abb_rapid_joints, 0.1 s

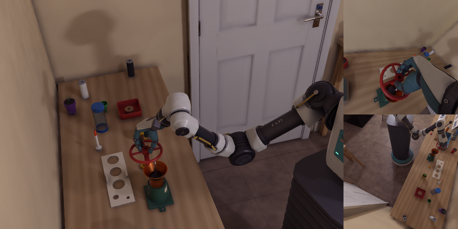R joints 46 18 94 -7 -106 46, 570 -398 1124, 18 11 -98, 58 -82 1, 21, tips 15 29 124, 24 64 125, 7 66 125, -10 42 56, -22 42 51. Torso joints 391. Base. Camera 850 554 2097, -29 -71 -64, -91 41 -5
MoveAbsJ [46.4,17.5,94.0,-6.9,-105.8,46.0], vmax, fine, tool0;
g_MoveTo 21.4;
Set_thumb [15.0,28.5,124.1];
Set_index [24.3,64.3,124.9];
Set_middle [6.6,65.6,124.9];
Set_ring [-10.4,42.3,56.0];
Set_little [-21.8,41.9,50.7];
Set_torso [390.7];
Set_base [0.0,0.0,0.0];

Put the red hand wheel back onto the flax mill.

MoveAbsJ [43.2,20.7,100.2,-3.7,-109.6,47.2], vmax, fine, tool0;
g_MoveTo 6.9;
Set_thumb [17.0,47.0,118.6];
Set_index [22.8,55.7,122.6];
Set_middle [6.1,55.9,121.2];
Set_ring [-10.0,41.8,56.6];
Set_little [-21.4,41.9,50.6];
Set_base [0.0,-0.1,0.0];
